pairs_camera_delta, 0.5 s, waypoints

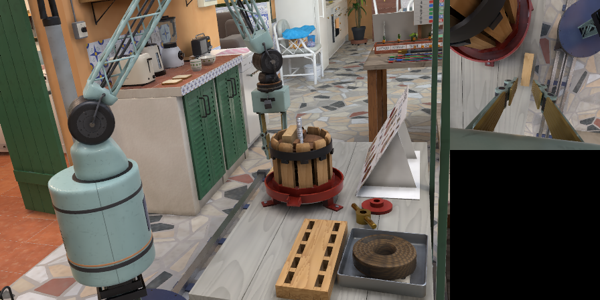R 189 7 1715, 13 93 33, -92 -1 38, 43. Base. Camera 690, -13 -94 -33

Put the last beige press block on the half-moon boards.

position x=+3 y=+41 z=+15 rotation rx=-0.1 ry=+0.0 rz=+0.1 | base forward=+0 left=+0 turn_left=+0.0
